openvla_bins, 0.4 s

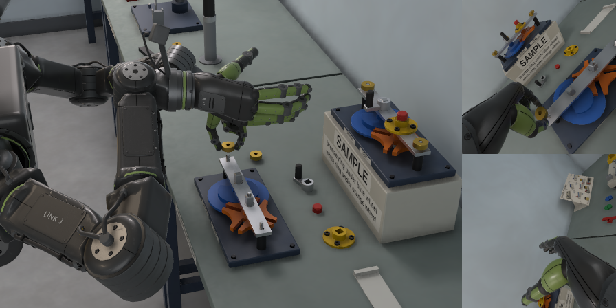R 72 -126 1195, 75 -40 53, 65 57 -50, 96, tips 15 -12 123, 21 106 124, 4 106 125, -13 107 122, -28 104 102. L -6 -21 1722, 2 84 54, -100 3 0, 14, tips 15 -26 124, 16 -66 125, 7 -45 63, -10 -42 56, -22 -42 51. Base. Camera 1027, -1 -84 -54

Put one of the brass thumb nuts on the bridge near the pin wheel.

128 128 128 128 128 128 255 128 128 128 128 128 128 128 128 128 128 128 128 128 128 128 128 130 128 128 128 128 0 128 128 128 128 128 128 128 128 128 128 128 128 128 128 128 128 128 128
